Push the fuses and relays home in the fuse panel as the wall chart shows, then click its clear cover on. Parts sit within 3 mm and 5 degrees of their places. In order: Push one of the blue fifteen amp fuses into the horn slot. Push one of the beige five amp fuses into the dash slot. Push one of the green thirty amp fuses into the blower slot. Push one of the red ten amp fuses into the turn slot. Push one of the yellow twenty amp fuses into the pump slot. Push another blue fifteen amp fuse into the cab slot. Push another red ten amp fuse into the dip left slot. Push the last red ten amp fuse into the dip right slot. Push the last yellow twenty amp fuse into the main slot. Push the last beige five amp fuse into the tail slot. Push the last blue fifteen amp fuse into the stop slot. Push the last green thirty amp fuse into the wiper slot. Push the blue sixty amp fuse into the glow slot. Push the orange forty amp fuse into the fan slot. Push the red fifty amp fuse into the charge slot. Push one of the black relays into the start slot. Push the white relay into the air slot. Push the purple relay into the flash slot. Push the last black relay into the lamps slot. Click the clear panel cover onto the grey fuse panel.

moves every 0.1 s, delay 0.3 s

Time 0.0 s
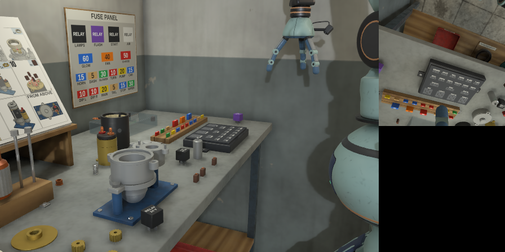C515 R584525518500600499444500417142t500418647i571541647m429541647e595411450

hold
B505501504
B518503515
B533506529
B544508538
B546508539
B540507534
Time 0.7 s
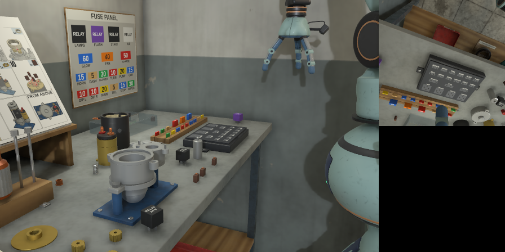C515 R578525519500600500447499415142t500418647i571541647m429541647e592411451

B527505523
hold
hold
hold
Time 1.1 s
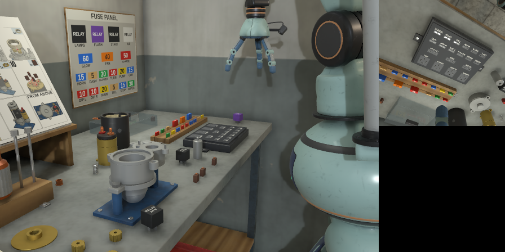C515 R550525523501600499457500410142t500418647i571541647m429541647e573411457

hold
hold
hold
hold
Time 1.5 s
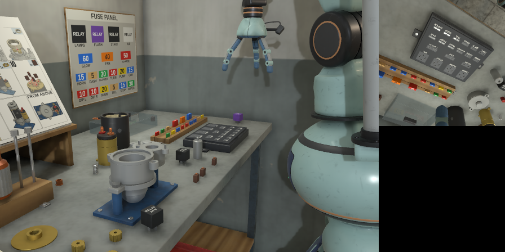C515 R550525523500600499457500410142t500418647i571541647m429541647e570411457

R499501500t500501500i499500500m501500500
R488508501500504500500t500512500i490494500m510494500
R476515501500508500500
R471518501500511500500t500510499i491495499m509495499
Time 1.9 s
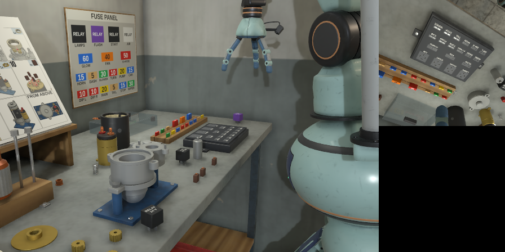C515 R549525523500600499457500410142t500418647i571541647m429541647e570411457

R471519502500515500500t500507499i491495499m509495499
R473518501500517501500t500506500i490495500m510495500
R475515501500517501500t500505500i490494500m510494500
R478514500500517501500t500506500i489494500m511494500
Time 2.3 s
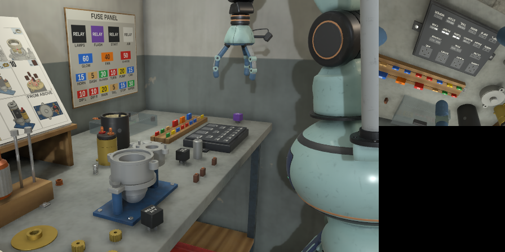C515 R540530524501600499448500415123t500430647i560535647m440535647e566413462

R480514501501518501500t500507500i490494500m510494500
R481512501500518500500t500508500i490494500m510494500
R482512501500518500500t500509500i490494500m510494500
R482511501500518501500t500509500i490494500m510494500
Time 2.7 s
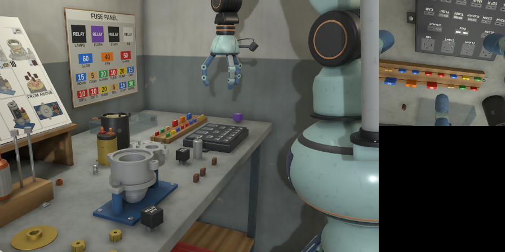C515 R529538524501600499427500431100t500438646i548528647m452528647e560416469

R483511501500517501500t500509500i490494500m510494500
R484511501500517501500t500511500i490494500m510494500
R483511501500518500500t500512500i490494500m510494500
R483510501500518500500t500512500i490494500m511494500
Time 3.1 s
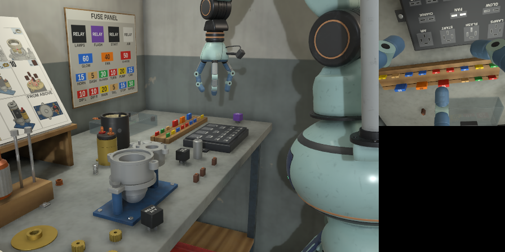C515 R521543525501600499411500454074t500448646i536521647m464521647e554420473

R483511500500517501500t500512500i489494500m511494500
R483511500501517501500t500512500i491495500m506496500
R482512501500517500500t500512500i495497500m505497500
R480513501500518500500t500512500i497498500m503498500
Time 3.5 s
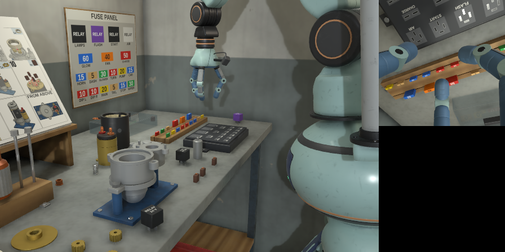C515 R513548525501600499401500483043t500464647i523513647m477513647e549423477

R479514501500518501500t500508497i488493494m513493494
R477515501500517501500t500504500i499499500m502499500
R476516501500517500500t500509496i488493494m512493494
R475519501500517500500t500519490i479488485m521488485
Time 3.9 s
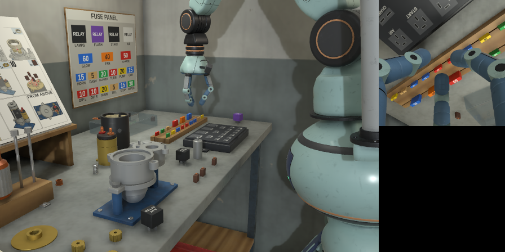C515 R504554526501600500401501510023t500479647i516509647m484509647e543428480

R476522501500515501500t500499501i505503502m495503502
R484522501500510501500
R494518501501506501500
R499510500
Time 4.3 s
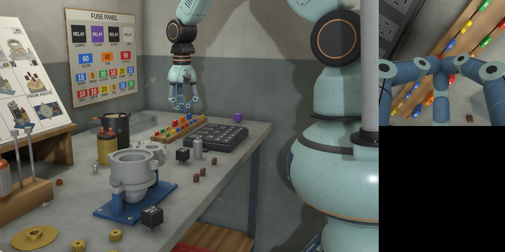C515 R494562527501600500406501535000t500491641i506502641m494502641e536435484

hold
hold
hold
R501508501
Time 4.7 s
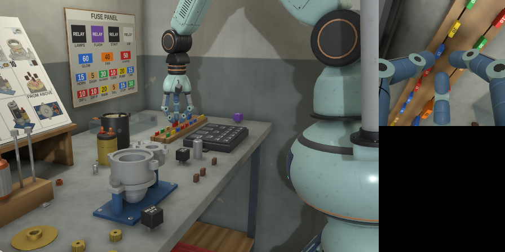C515 R491568527500600501409500542019t500483646i515509646m485509646e531440486

R501516501
R501518501
R501515501
R500509500
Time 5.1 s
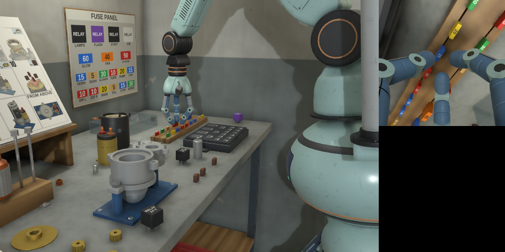C515 R491570527500600501409500542019t500482646i515509646m485509646e531441487

R500503500
hold
Rt500504500i496498500m504498500
hold
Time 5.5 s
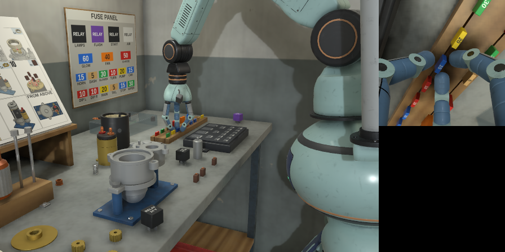C515 R491576527500600501409500542019t500482646i515509646m485509646e528445489

Rt500504500i496498500m504497500
Rt500504500i496497500m504497500
Rt500504500i496497500m504497500
Rt500499500i495497500m501500500
Rt500512493i483490489m517490489
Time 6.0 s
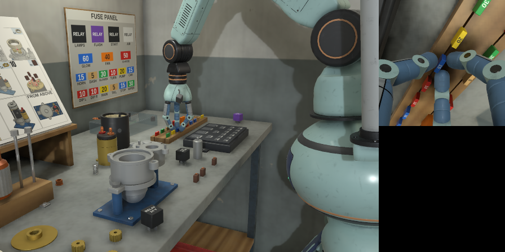C515 R491576527500600501409500542012t500486646i512507647m488507647e529445489

Rt500526482i469482472m531482472
Rt500535473i464478457m537478458
Rt500533475i466478460m535478461
hold
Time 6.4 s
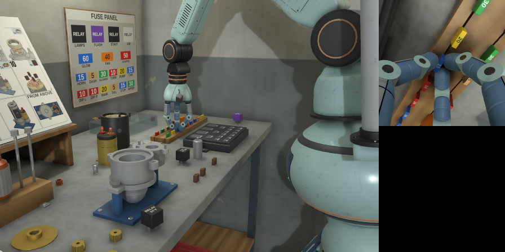C515 R491576527500600501409499542004t500488646i507505646m492505646e529444489

hold
R500490499
R503480497
R513477487
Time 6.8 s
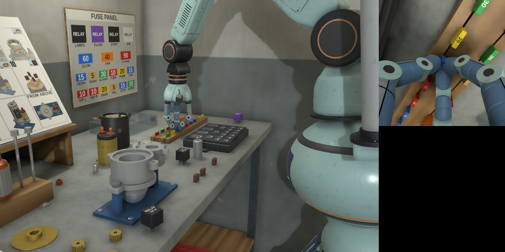C515 R491576527500600501409499542000t500491644i504505644m495505644e529445489

R524480475
R532487466
R535496463
R535500463
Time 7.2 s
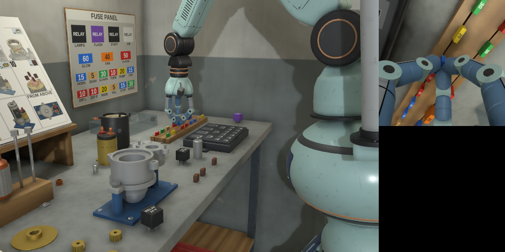C515 R494569525500600501409499542000t500491644i504505644m495505644e532439485

R535500463
R532500466499500499500
R528501471
R519505481
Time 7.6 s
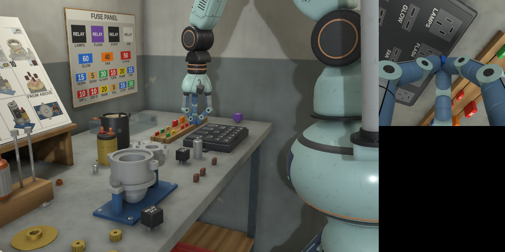C515 R508566509499600501409499542000t500491644i504505644m495505644e540428477

R510509489
R505507495
hold
hold
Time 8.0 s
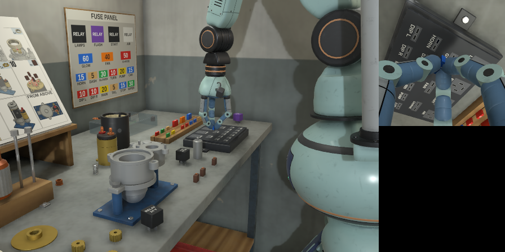C515 R520567496500600501409499542000t500491644i504505644m495505644e544424472

hold
R499505499500501500500
R499509499500502500500
R499507500
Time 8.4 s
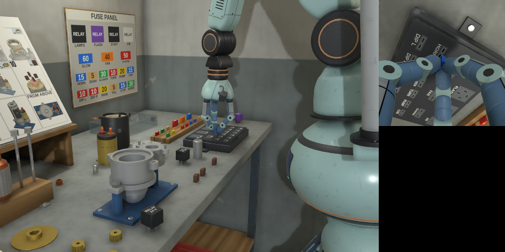C515 R521568495500600500409500542000t500491644i504505644m495505644e543425473

R499504500
R500503500
R500504500
R500506500
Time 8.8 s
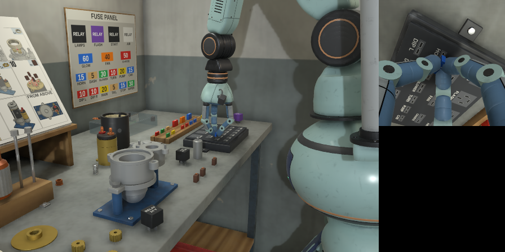C515 R521571495500600500410500544000t500491644i504505644m495505644e541426474

R501508500
R501510500i466478461
R500512500
R500510500
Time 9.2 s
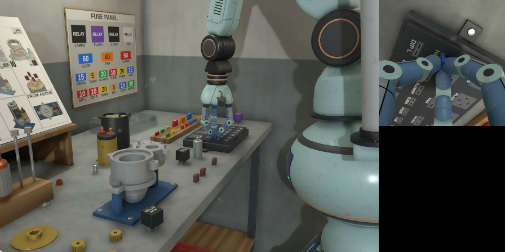C515 R521572495500600500410500544000t500491644i504505644m495505644e540427475

hold
hold
R500505500t500517490i480487484m520487484
R500502500t500501500i499500500m501500500
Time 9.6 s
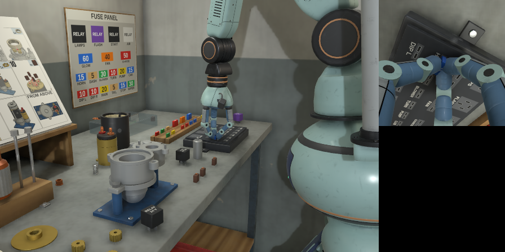C515 R521573495500600500410500543000t500491644i504506644m495506644e539428476

R500501500t500498500i501501500m499501500
R500501500t500497500i502501500m498501500
R500501500t500498499
R500497500
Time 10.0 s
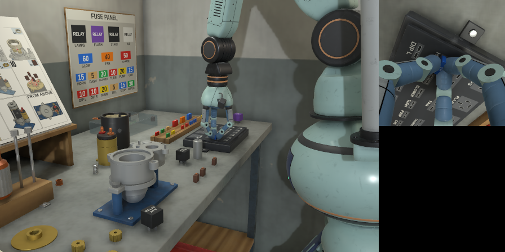C515 R521573495500600500410500543003t500490645i506507645m494507645e539428476

R499484500i501500500
R496473503t500499500i501500500m499500500
R485477514t500499501i505502500m496501500
R473489526t500497502i506502501m495501501
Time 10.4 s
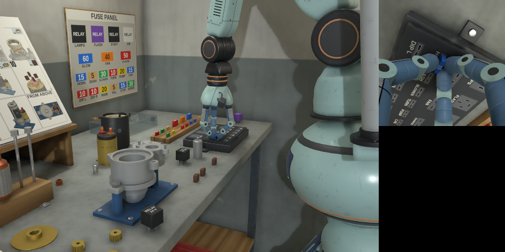C515 R521573495500600500410500544007t500487644i507508645m492508645e539428475

R466499532t500497502i506501502m494501502
R465504533500499500500t500497502
R465505534i503500501
R465505533
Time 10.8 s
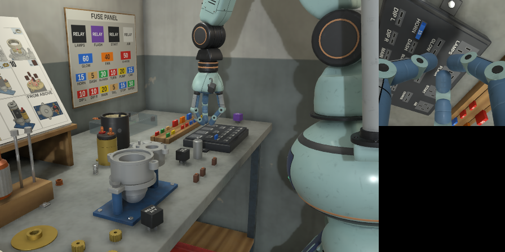C515 R512564503500600500410500544013t500485645i512509645m488508645e543425473

R464505533t500499500m499500500
R465504532500499501500
R469503528
R473503523
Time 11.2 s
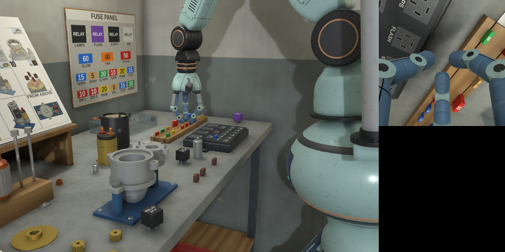C515 R497566518501600500410501543018t500483647i515509647m486509646e535433480

R482506515
R490508509
R495506504
hold
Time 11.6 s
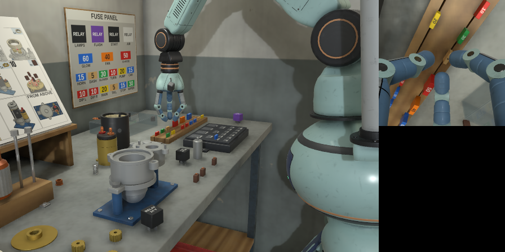C515 R484567530500600499409500542019t500482647i515509647m485509646e529443487

hold
hold
R500507501
R500514501
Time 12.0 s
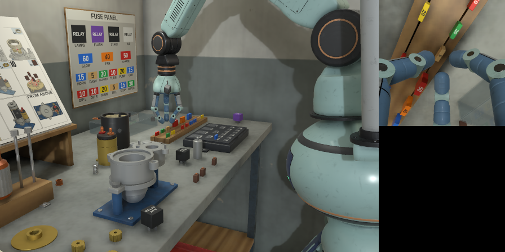C515 R482569531500600500409500542019t500482647i515509647m485509646e527446489

R500515500
R500511500
R501507500
hold
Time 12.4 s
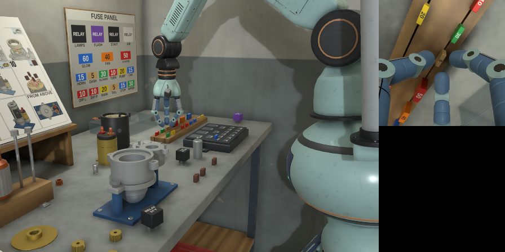C515 R482573531500600500409500542019t500482647i515509647m485509646e526448490

R500500500
Rt500505500i496497500m504498500
hold
Rt500505500i496497500m504498500
Rt500505500i495498500m504498500
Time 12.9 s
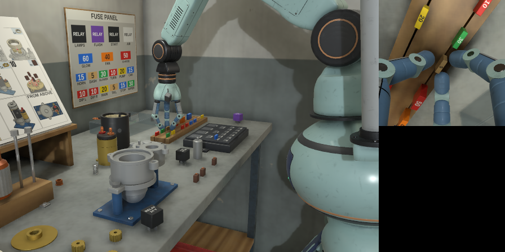C515 R482576531500600500409500542019t500482647i515509647m485509646e525450490

Rt500505500i495498500m504498500
Rt500501499i498499499m501499499
Rt500514492i482489487m517489488
Rt500527481i468480470m531481471
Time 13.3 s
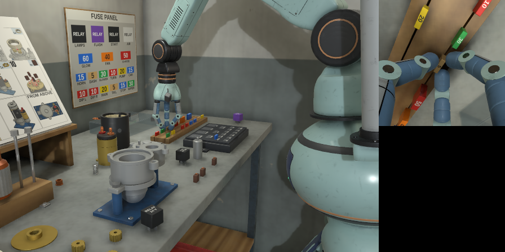C515 R482576531500600500409500542010t500488647i512507647m489507647e525450490

Rt500535472i463477457m537477459
Ri465478461m534478462
Rt500533474
hold
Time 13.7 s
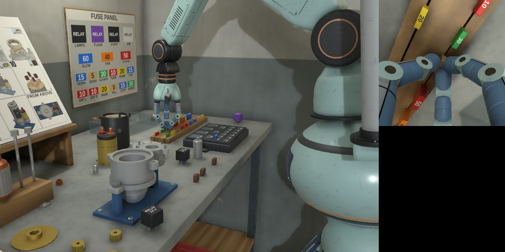C515 R482576531500600500409500542001t500490646i505505644m494506644e525450490

Rt500532475
R500499500
R500490500
R502480499
R514477491
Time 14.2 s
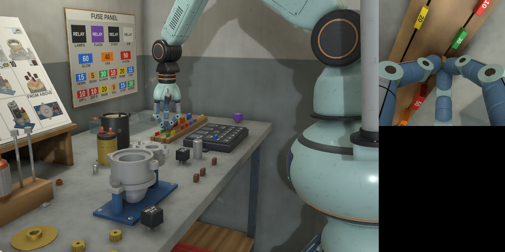C515 R482576531500600500409500542000t500491645i505506644m495506643e525450490

R526479482
R535486475
R540495472
R542499472500500499500
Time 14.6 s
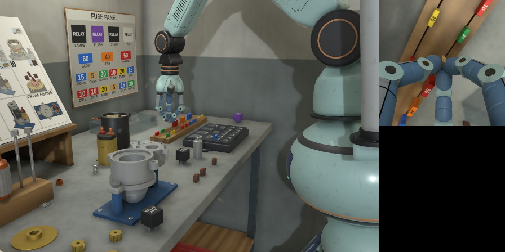C515 R486568529500600500409500542000t500491645i505506644m495506643e528444488

R541500472
R542501471
R542501472
R538501475
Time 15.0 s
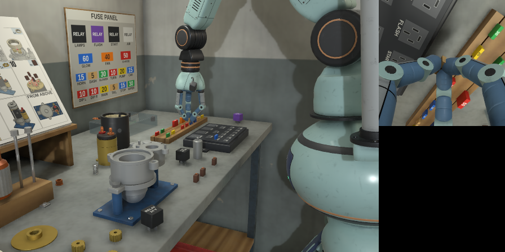C515 R504565516500600501409499542000t500491645i505506644m495506643e537432481

R530503479
R519509487
R509512494
R502509498
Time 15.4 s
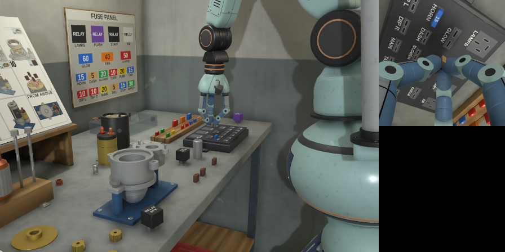C515 R521566504499600500409499542000t500491645i505506644m495506643e544425476

hold
hold
hold
R499503500500501500500
